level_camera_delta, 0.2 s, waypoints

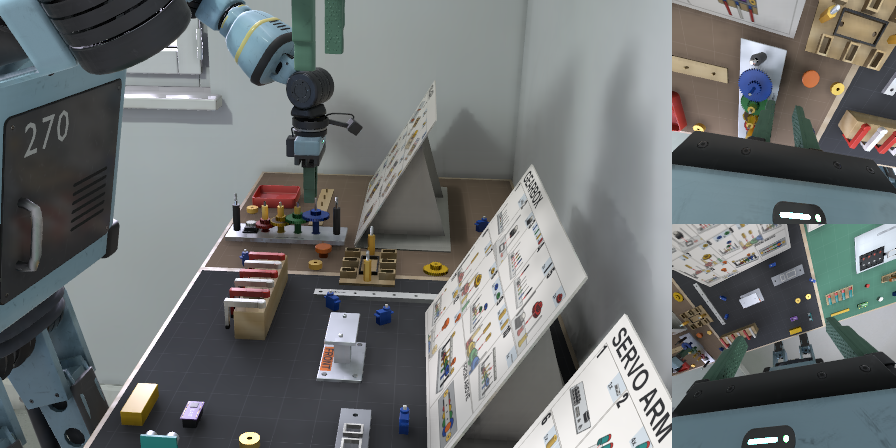R -16 121 857, 0 100 0, -24 0 -97, 110. L -48 487 1477, -1 100 1, -10 1 -100, 25. Base. Camera 600, 0 35 94, 100 0 0

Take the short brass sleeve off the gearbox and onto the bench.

R500500500 L479499539500500500500 B500500500
